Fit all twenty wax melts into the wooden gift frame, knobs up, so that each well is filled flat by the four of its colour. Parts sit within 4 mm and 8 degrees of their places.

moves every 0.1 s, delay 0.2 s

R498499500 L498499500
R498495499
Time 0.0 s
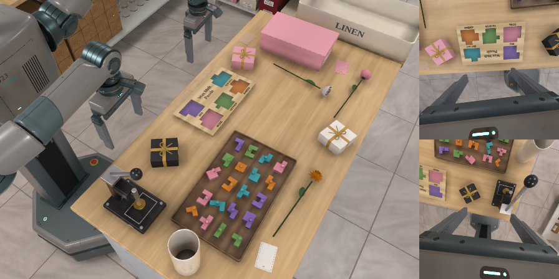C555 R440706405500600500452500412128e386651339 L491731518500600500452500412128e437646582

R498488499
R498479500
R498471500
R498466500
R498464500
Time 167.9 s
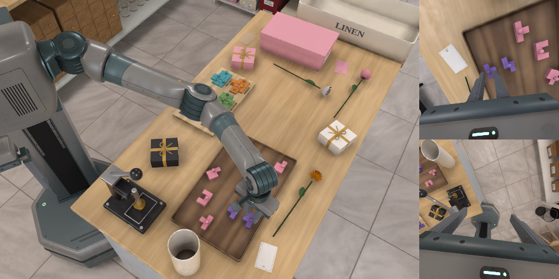C555 R388687342500600500411500455128e307638325 L535774365500600501427499568025e491712438

hold
L498501500
L498506500
L498510500499501500495
L499512501
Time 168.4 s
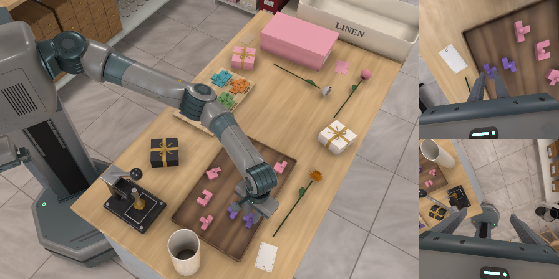C555 R388687342500600500411500455128e307638325 L535775365500600501427500568025e491712438

L499510501
L499507501500500500500
hold
L498501500
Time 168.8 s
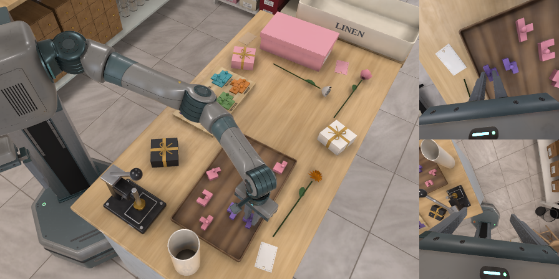C555 R388687342500600500411500455128e307638325 L535779365500600500427500569020e491714438

L498500501500500500488
hold
hold
hold
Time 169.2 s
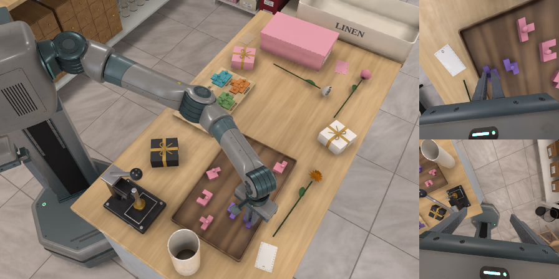C555 R388687342500600500411500455128e307638325 L535779365500600500427500569012e491714438

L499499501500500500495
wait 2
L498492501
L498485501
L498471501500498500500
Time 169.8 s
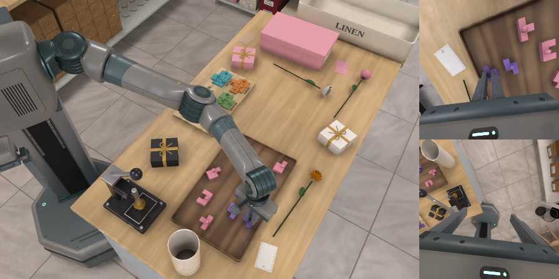C555 R388687342500600500411500455128e307638325 L535779365500600500427500569012e491714438

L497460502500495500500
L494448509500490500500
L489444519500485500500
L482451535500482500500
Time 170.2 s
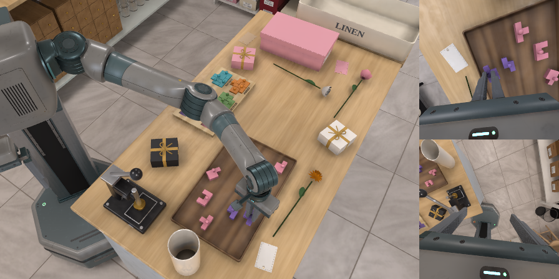C555 R388687342500600500411500455128e307638325 L535769365500600500424500565013e492710439

L475464549500480500500
L470479560500479500500e511499566
L468489565500479501500e508497571
L466495567501479501500
